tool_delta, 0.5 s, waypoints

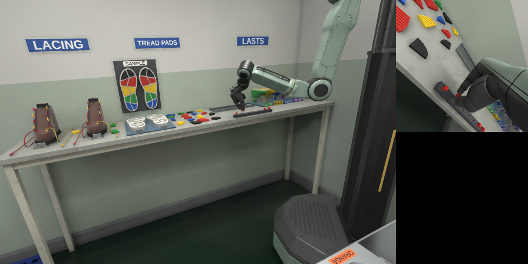R 239 234 1146, 33 93 19, -39 -5 92, 0, tips 20 41 149, 22 68 151, 8 52 84, -13 49 74. Base. Camera 1111, -2 31 95, 100 7 0

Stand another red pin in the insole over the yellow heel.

R436539486499500497501t501505499i501495499m500500500r500500500 B500500500
